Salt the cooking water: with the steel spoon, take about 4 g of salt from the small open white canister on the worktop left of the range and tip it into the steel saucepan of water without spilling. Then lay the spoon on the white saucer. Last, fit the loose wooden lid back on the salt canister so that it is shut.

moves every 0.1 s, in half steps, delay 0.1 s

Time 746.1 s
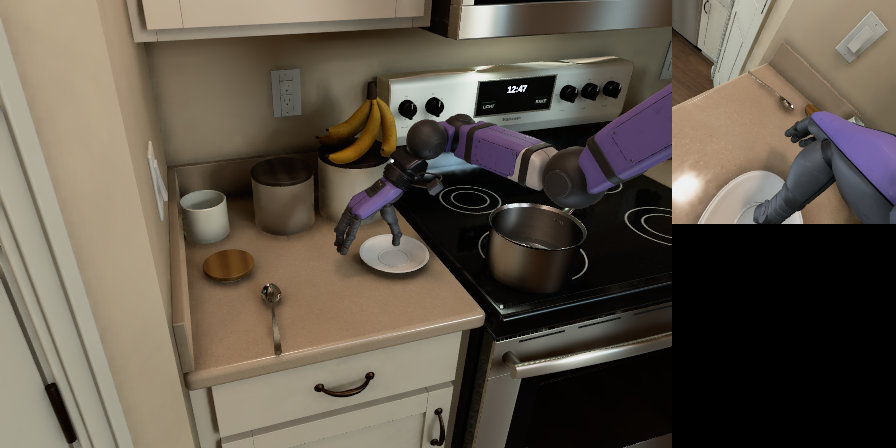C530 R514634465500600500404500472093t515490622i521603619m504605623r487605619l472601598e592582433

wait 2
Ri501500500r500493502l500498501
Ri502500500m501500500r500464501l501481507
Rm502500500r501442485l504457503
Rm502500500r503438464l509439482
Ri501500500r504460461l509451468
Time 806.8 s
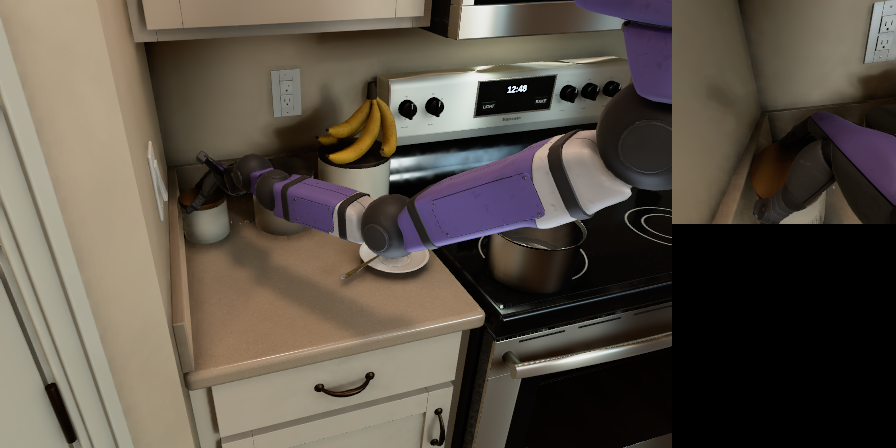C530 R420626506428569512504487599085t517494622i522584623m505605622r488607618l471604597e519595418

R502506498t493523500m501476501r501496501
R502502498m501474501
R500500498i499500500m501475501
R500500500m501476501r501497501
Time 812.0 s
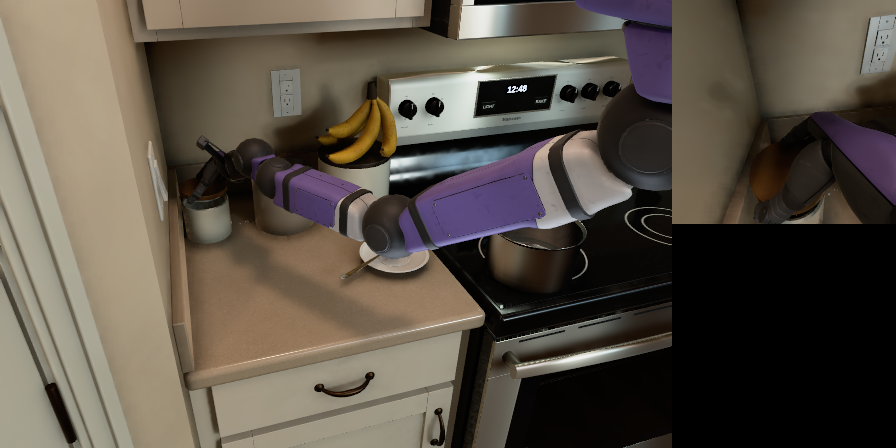C530 R421620506429570511503488599087t515492622i521585623m504603623r488606619l471604597e519595418

R500512500
R500518500
R500520500
R500518500
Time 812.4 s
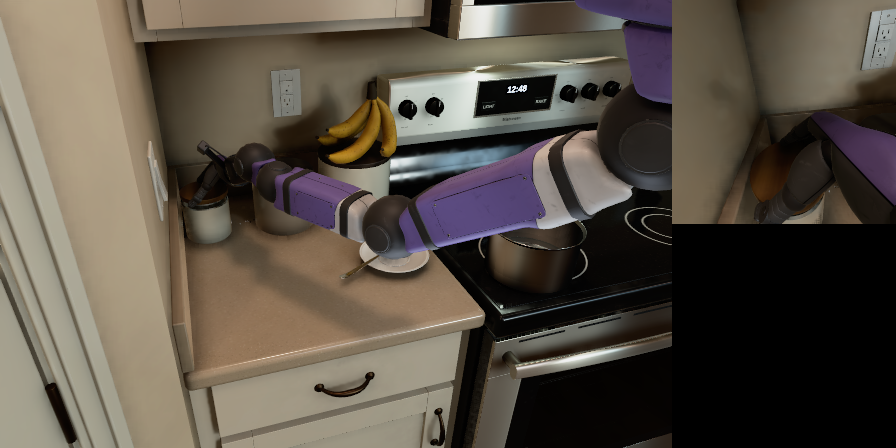C530 R421623506429570511503488599087t515492622i521585623m504603623r488605619l471604597e519595418

R500514500
R500510500
R500506500
R500504500m500483501
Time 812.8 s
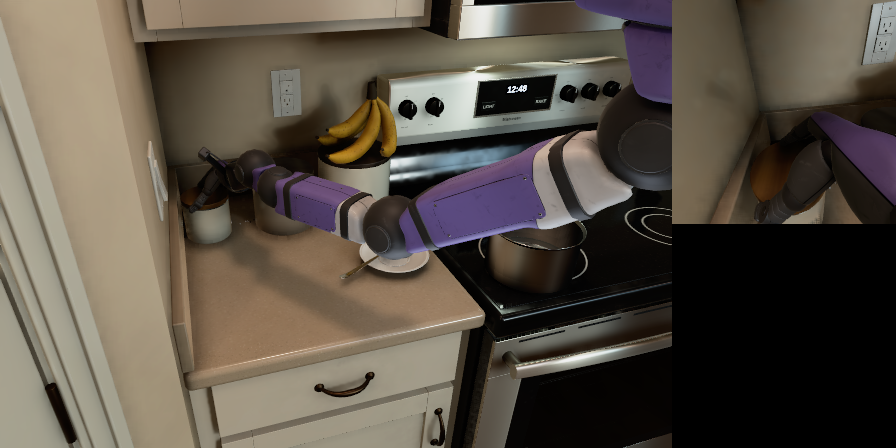C530 R421626506429570511503488599087t515492622i521584623m504603623r488605619l471604597e520595418

hold
Rm500481501
hold
Rt498515501m500485501r501497501
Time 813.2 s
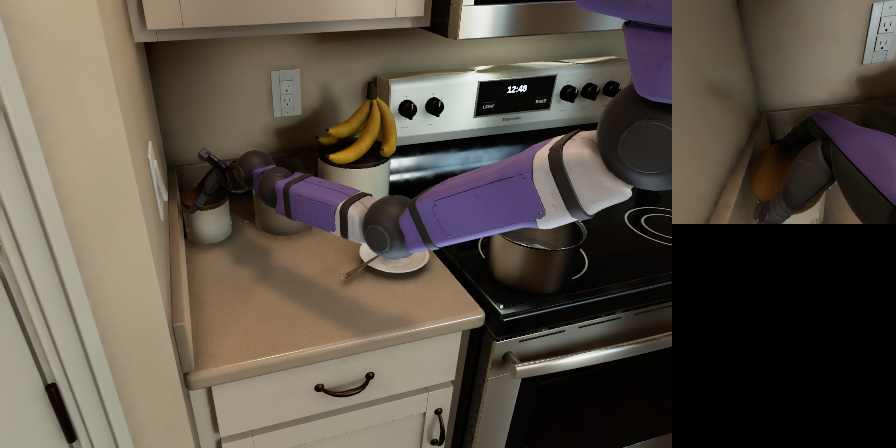C530 R421626506429570511503488599087t515492622i521584623m504603623r488605619l471604597e520595418

Rt499505501m500495501r500499500
Rt500499500i500501500m500501500r500501500l500501499
Rt500498500i500502500m500502500r500502500l500502498
Rt500497499i500504499m500503499r500503499l500504497
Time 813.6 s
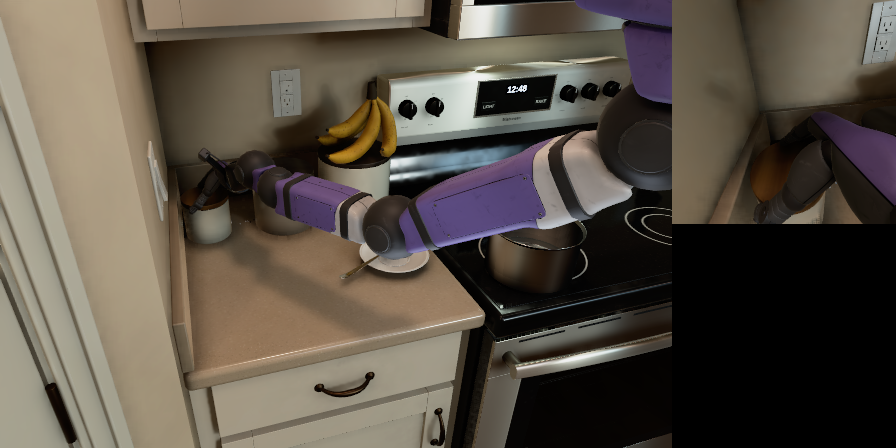C530 R421626506429570511503488599089t515490622i521585623m504605623r488607618l472604596e520595418

Rt500496498i500505499m500504498r500504498l500505497
Rt500491495i500519495m500511493r500509494l499510492
Rt500490496i500525491m500509495r500512492
Rt498495497i500519492m500504497r500504497l500504496
